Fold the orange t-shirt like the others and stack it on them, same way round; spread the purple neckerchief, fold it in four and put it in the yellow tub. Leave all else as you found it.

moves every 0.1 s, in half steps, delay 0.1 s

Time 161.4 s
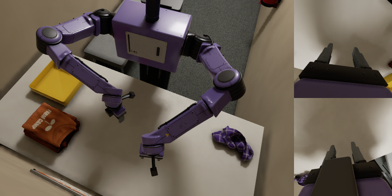C561 R471728351499600501433499574050e407646395 L506726300500600500402500518062e571642343

R584506499498510498500 L466500485498532502500
R580506500500510498500 L468502487498530502500
R574504500500508498500 L472502487500530500500
R566504498500508500500e553504476 L474500489500526500500
R544504499 L482500493500518500500
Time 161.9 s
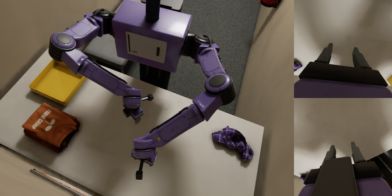C561 R490729350500600500439499579050e422645387 L498727297500600500410500543062e564646341

R520502501
L498500500
hold
hold
hold
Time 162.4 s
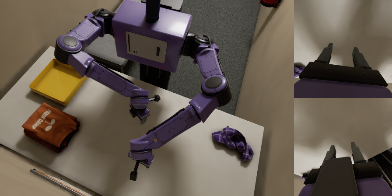C561 R494729350500600500441499580050e424646386 L497727297500600500412500548062e563647341

B500500496
B499500490
B498500482
B497500475
L496500502 B497500468
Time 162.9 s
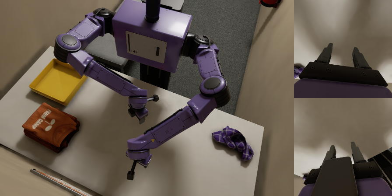C561 R492729351500600500443499582050e422646389 L493727297500600500413500550062e561647340

B496500461
R498500500 L498500500 B496500455
B495500449
L498498502 B494500443
B494500438
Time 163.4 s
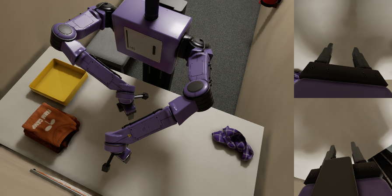C561 R478729357500600500456499590050e415646405 L471727304500600500422500562062e544647336

B494500433
B493501429
B492501425
R500500502 B492501423
L500498502 B492501420
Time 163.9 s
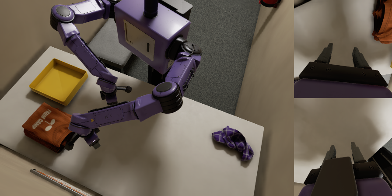C561 R455730374500600501483499599050e409646441 L433727325500600500443500582062e510647335

B492501418
B492501416
B492501415
B491501415
R500498502 B491501416
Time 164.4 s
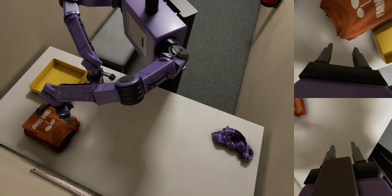C561 R437730399500600501514499599050e414646478 L401727359500600500471500596062e477647346

B492501417
B492501419
B492501421
B493501424
B493501428
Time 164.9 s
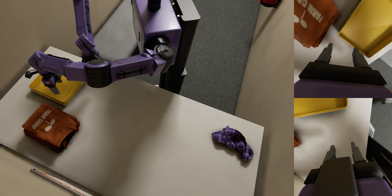C561 R428729428500600500544500590050e429646510 L382727401500600500501500600062e450647365

R502500498 B493501432
B494501437
B495501442
L500500498 B495501447
B495501453
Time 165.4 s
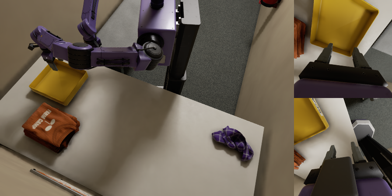C561 R427729452500600500564500577050e447646530 L376727437500600500525500597062e434647384

B496500459
B497500466
L500500498 B498500472
R498500498 B498500479
B499500487
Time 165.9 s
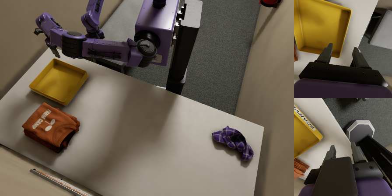C561 R429729464500600500573500568050e457646538 L376727455500600500537500593062e428647394

R500500498 L500500496 B499500494
B493500498
B479500500
B464500501
B453500502
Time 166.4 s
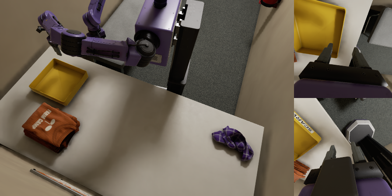C561 R434730466501600500575499566050e468646537 L380728458501600500540500592062e434647395

B448500502
B450500502
B459500502
B474500501
hold
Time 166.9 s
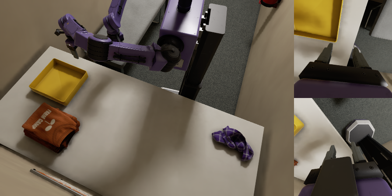C561 R460729458500600501575500566050e490646531 L407726451500600500540500592062e457647389

B500500503
B502500507
B500500512
B500500518
B500500525
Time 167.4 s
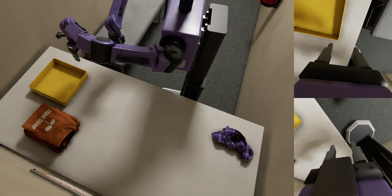C561 R459730456501600500573499569050e487646529 L406727446500600500537500593062e459647385

B500500531
R496502498 L498502498 B499500536
R498500498 B499500540
B499500545
R504498498 L502498498 B500500550
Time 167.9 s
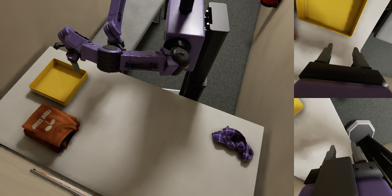C561 R460730442500600500563499577050e476646517 L408727426500600500525500597062e470647371

B500500555
L498502498500498500500 B499500559
B499500563
B499500567
B499500571
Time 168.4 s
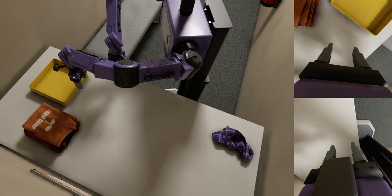C561 R464729421500600500545499589050e463646497 L417727394500600500502500600062e490647353

L502498500 B499500573
B500500576
B500500578
B499500581
B499500583
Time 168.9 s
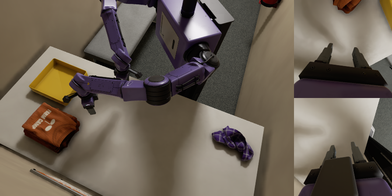C561 R475729398500600501521499598050e455646474 L436727360500600500477500597062e514646340

B499500585
B499500586
R502500500 L502500500 B499500586
B499500587
B499500587
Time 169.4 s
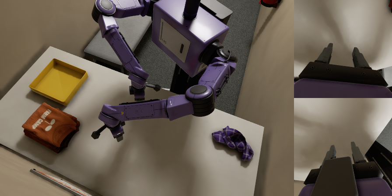C561 R496729374500600501489499599050e453646440 L471727326500600500447500585062e551646331

B499500587
B499500586
B499500585
B499500584
B499500582
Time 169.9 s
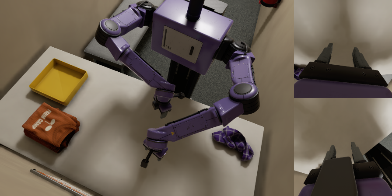C561 R524730358500600501458499591050e462646407 L516727304500600500423500564062e590646335

B499500580
B499500577
B499500575
B499500571
B500500568
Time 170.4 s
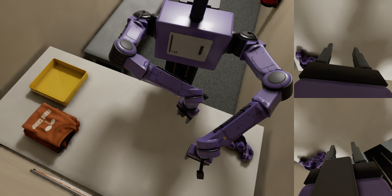C561 R555729351500600500431499572050e483646376 L565727298500600500407500536062e628646352

L498500500 B500500564
B499500561
R498500500 B499500557
B499500552
B500500547
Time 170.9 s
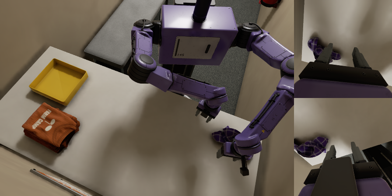C561 R578729353499600500416499555050e502646361 L600727303500600500401500513062e648647370

L498498500 B500500543
B500500538
B499500533
L498500500 B499500527
R498498500 B500500522
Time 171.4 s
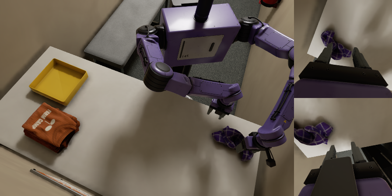C561 R592730357499600500409499542050e514646354 L621727311500600500400500499062e658646383

B500500517
L498500498500502500500 B500500511
B500500505
R498500500
hold
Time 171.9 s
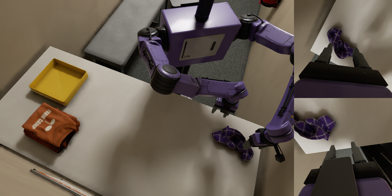C561 R596729358499600500407499538050e518646352 L627727313500600500400500495062e660647386

hold
hold
R502500500
R508506498 L502506498500502500500
R516514496500498500500 L504512496
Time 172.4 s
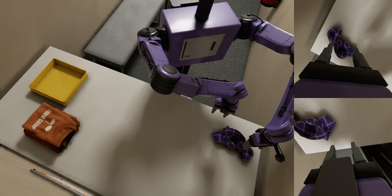C561 R597730358500600500407500538050e518646352 L627727313500600500400500495062e660647386

R526524493500496500500 L508520494500504502500
R534530489500496500500 L510526492500506502500
R542534487500496500500 L514532490500508502500
R546538487500494500500e544540505 L514538490500508502500
R552544486498492498500e548548507 L516542488502510502500
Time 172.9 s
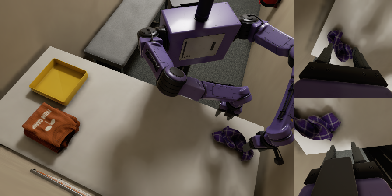C561 R605737355499600501406499535050e527652353 L629733312498600500400498500062e660651385

R554550486498492498500e552552512 L516546488502512502500
R555556484500492498500e554556516 L514552486500514504500
R552560486500490498500e553556520 L514558488500514504500
R544564487498490498500e545558519 L512566490500512504500
R534566491498492498500 L510570494500510502500
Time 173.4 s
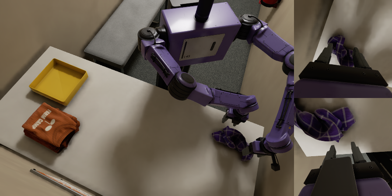C561 R617750352500600500404499528050e539665357 L633746309496600502401495511062e659661383

R524566493 L506572496
R516562494 L504566498500504500500
R512554498 L502560498
R508546498 L502552500
R506534500 L502544500
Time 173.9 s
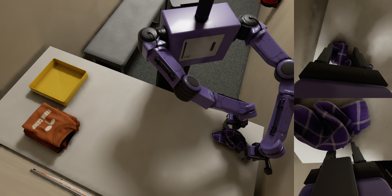C561 R621764351500600500403500526050e545675361 L634761308495600502401495514062e655671381

R502526500e506522508 L500534500
R500514500e502514504 L500518500
Re498512500
L500502500
L500500500
